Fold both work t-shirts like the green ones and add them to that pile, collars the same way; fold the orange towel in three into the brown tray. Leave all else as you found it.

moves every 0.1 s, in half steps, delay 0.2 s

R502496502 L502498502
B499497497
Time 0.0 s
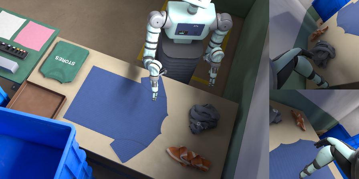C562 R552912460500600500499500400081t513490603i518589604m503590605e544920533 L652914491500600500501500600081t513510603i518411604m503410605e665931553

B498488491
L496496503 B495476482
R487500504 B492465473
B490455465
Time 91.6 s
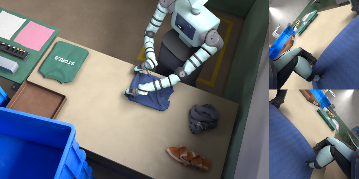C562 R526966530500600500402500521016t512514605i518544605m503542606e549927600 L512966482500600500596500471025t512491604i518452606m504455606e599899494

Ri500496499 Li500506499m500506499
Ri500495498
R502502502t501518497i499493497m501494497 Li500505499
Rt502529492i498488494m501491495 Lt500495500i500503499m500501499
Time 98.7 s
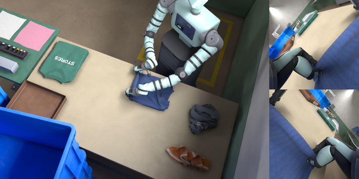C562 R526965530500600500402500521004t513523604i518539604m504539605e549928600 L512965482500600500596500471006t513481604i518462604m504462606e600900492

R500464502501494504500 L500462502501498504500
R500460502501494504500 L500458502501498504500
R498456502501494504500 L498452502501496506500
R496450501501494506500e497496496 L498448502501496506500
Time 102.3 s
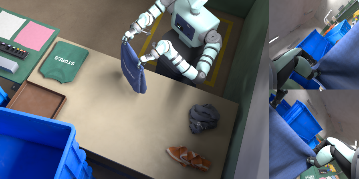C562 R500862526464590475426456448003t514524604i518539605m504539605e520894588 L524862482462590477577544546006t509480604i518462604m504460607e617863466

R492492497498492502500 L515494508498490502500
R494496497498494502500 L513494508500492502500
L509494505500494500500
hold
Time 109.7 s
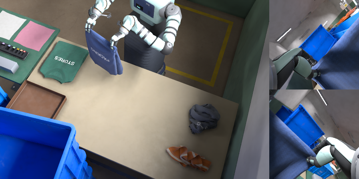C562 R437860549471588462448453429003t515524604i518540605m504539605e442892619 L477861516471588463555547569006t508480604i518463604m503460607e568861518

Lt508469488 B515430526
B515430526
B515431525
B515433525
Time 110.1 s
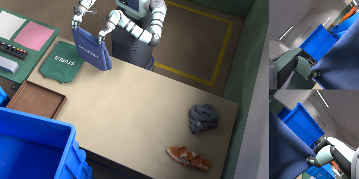C562 R412860554475588460454453425003t515524604i518540605m504538605e408892625 L455861526475588461548547574005t507479604i518463604m503460607e543861538

B515435524
B514437523
B513440522
B513443521
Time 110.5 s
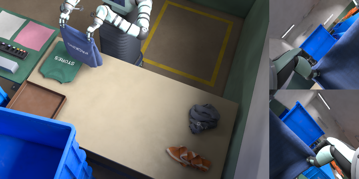C562 R392861557478588458460453421003t515524604i518540605m504538605e382892628 L437861532478589459543547577005t507479604i518463604m503460607e524861550

B512446520
B511449518
B509454517
B509459515
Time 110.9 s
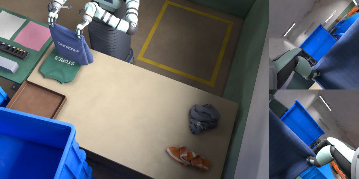C562 R377861558481588457464453419003t515524604i518540605m504538605e366892628 L423861535480588458538547580005t507479604i518463604m503460607e511861558

B508463514
B507467512
B505472510
B504478508
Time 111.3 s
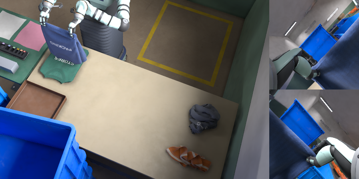C562 R364861558483588456468453418003t515524604i518540605m504538605e349892628 L411861538482588457535547581005t507479604i518463604m503460607e497861564

B504483506
B503488504
B501494503
hold
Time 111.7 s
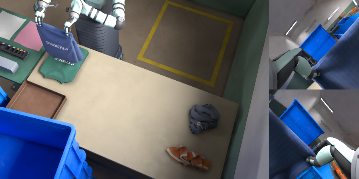C562 R357860559484588456470453417003t515524604i518540605m504538605e340892627 L405861539483588457533547582005t507479604i518463604m503460607e490861568

hold
hold
hold
hold
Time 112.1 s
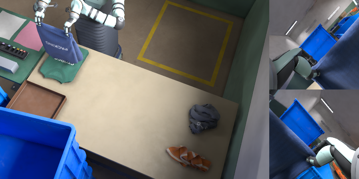C562 R358860558484588456471453417002t515524604i518540605m504538605e339892627 L405861539483588457532547582005t507479604i518463604m503460607e489861569

hold
hold
hold
hold
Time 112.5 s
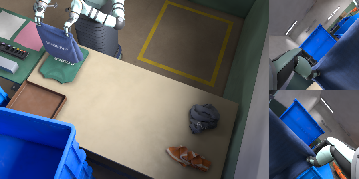C562 R357861558484588456470453417002t515524604i518540605m504538605e339892627 L405861539483589457533547582005t507479604i518463604m503460607e489861569

hold
hold
hold
hold
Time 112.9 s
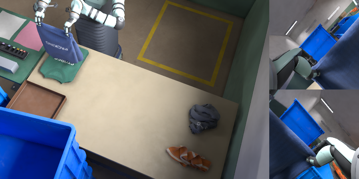C562 R357860558484588456470453417002t515524604i518540605m504538605e339892627 L405861539483588457532547582005t507479604i518463604m503460607e489861569

hold
hold
hold
hold
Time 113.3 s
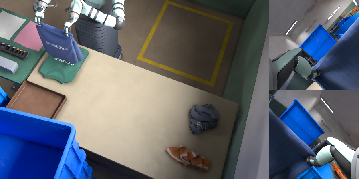C562 R357861558484588456470453417002t515524604i518540605m504538605e339892627 L405861539483588457533547582005t507479604i518463604m503460607e489861569

hold
hold
hold
hold
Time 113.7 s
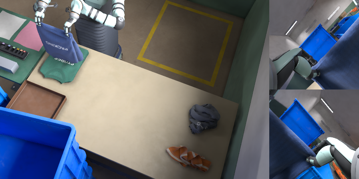C562 R357861558484588456470453417002t515524604i518540605m504538605e339892627 L405861539483588457532547582005t507479604i518463604m503460607e489861569

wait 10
R498496498 L498496498
R493496491 L493496491498500500500
R490496487498500500500 L492496487
R488496484 L490496485
R488496482498502502500 L486498480498500502500
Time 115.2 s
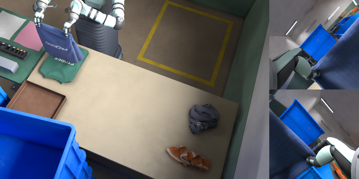C562 R356860556484588456470453417002t515524604i518540605m504538605e338891627 L404861537483588456533547582005t507479604i518463604m503460607e488861568

R487496478496502501500 L487498478
R483496474 L485496474496500501500
R481498472496500501500 L483496472
R480498469 L482496470496500501500
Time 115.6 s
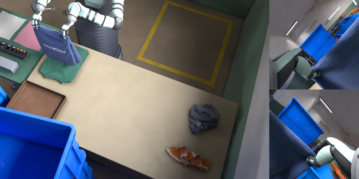C562 R353860550483587454470451418002t515524604i518540605m504538605e336889627 L400861531482587455532549581005t507479604i518463604m503460607e485862568

R480498467496502501500 L480496465496500501500
R478496463 L479496461496502501500
R479496461496502501500 L479496459496502503500
R479498459494502501500 L479498459494500503500
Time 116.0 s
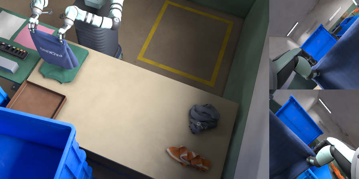C562 R349861543481586453469449420002t515524604i518540605m504538605e334887627 L396861524482587453532550580005t507479604i518463604m503460607e482862568

R477498457 L479498457
R477498457496500501500 L479496455494500501500
R479500457494502501500 L479496457494502503500
R479500455494502503500 L481498457494502503500
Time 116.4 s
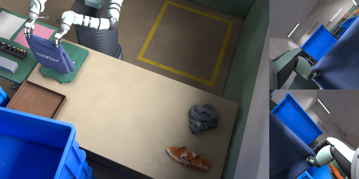C562 R343861532480585450469447421002t515524604i518540605m504538605e334882626 L391861512481584450532554578005t507479604i518463604m503460607e475862569

R482502453494500503500 L482502453494500503500
R482508451492500503500 L480508449494500503500
R480516451492500503500 L480514449492500503500e465494508
R483522460492500503500 L483522460492500503500
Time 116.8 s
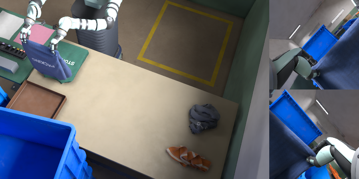C562 R339862522479582447469443424002t515524604i518540605m504538605e336878624 L387862502479582447531557576005t507479604i518463604m503460607e471861569

R487528472492500503500 L489528472493500505500
R497538490 L497538490496500503500
R505546507e495526509 L503546506
R508546517500500500500 L508544517
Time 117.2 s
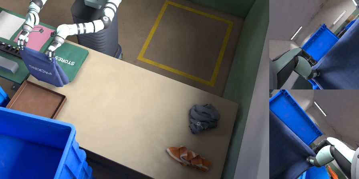C562 R335868513477579443470439427002t515524604i518540605m504538605e338877622 L383868494477579444530561574005t507479604i518463604m503460607e465862571

R509540523502500498500 L511540524500500500500
R512530532504500499500 L514532532502500498500
R517522540504500499500 L517524540504500499500
R520518549504500499500 L522518549506500499500e531518498
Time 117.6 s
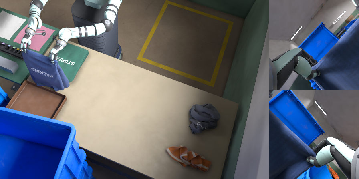C562 R337879517477580444470439426002t515524604i518540605m504538605e336884625 L384879497477579443530561573005t507479604i518463604m503460607e468869570

R521518555504500497500 L524516553506500499500e532516498
R521518555504500497500 L524518553504500497500e530520500
R520520551506500499500 L522520551504500497500e526522501
R518522547 L518522547506500499500e522522503
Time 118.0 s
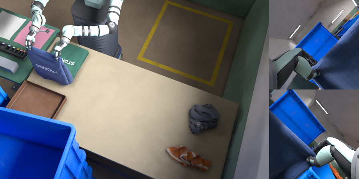C562 R341884527479582446469442424002t515524604i518540605m504538605e334893631 L389884508478582446531558576005t507479604i518463604m503460607e476874570

R517526542504500499500 L519526543e520524504
R517528540 L519528541502500498500e520522504
R517528540504500499500 L517530540504500499500
R517528540504500499500 L515530540504500499500
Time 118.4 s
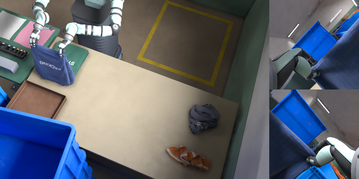C562 R345891538479584449469445423002t515524604i518540605m504538605e333902638 L393891519479583449532555577005t507479604i518463604m503460607e483881571

R515528538504500499500e497524524 L515530538
R514528534 L516528534502498498500
R512528532502500498500 L514526530504500499500
R510526529502500498500 L511526528504500499500
